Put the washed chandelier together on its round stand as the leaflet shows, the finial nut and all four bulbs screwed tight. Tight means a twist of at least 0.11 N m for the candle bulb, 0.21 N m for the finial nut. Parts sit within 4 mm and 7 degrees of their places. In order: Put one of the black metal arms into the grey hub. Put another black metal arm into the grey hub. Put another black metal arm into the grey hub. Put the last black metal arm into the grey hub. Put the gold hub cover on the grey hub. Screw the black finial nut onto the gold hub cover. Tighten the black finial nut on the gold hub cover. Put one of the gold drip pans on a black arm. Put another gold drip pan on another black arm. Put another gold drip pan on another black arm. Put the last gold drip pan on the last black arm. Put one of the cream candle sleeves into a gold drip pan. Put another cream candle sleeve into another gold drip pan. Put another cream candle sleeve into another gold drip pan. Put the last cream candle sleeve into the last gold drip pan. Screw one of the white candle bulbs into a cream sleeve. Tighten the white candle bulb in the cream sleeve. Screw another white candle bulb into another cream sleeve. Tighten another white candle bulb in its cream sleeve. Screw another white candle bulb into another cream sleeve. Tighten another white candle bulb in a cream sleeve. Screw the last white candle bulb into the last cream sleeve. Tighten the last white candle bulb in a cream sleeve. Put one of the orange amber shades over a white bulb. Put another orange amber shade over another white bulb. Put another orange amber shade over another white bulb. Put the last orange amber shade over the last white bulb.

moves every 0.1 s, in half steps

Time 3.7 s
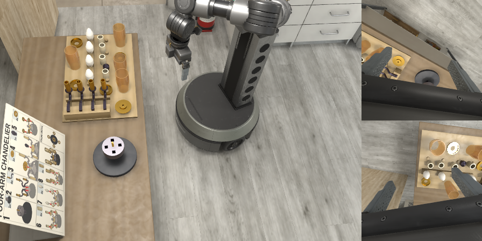C558 R440764584500600500544500410110e477685634 L515767476500600500544500410110e575687460

hold
R500496500 L500496500
R500486500e500486500 L500486500e500486500
R500472500e500470500 L502472501e500470500
R502458501e500458500 L502458501e500458500
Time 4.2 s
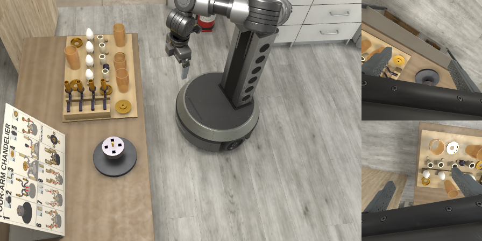C558 R440761583500600500544500410110e478682634 L515765476500600500544500410110e575684461

R502448501e503454499 L502448501e502454501
R502446501e503454499 L500446500e501454503
R500452500e503456499 L500452500e501454503
R500458500e500458500 L500458500e500458500
